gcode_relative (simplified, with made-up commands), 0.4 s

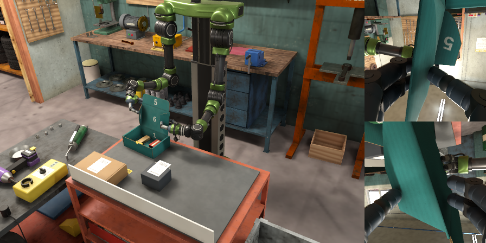R 517 -92 1022, 19 93 -30, -98 21 3, 53, tips 0 -37 146, 12 33 147, -12 33 147. L 515 76 984, -20 -98 -5, 97 -21 14, 3, tips 0 10 143, 12 -10 145, -12 -11 146. Base. Camera 1722 1178 1968, -67 -53 -52, -60 80 -4

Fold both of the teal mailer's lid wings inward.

T1 G91 G1 X0.9 Y0.3 Z0.0 A0.0 B0.0 C0.0 S49.4
T1 M100 (thumb) 0.0 3.1 -0.4
T2 G91 G1 X0.0 Y0.0 Z0.0 A0.0 B0.0 C0.0 S0.0
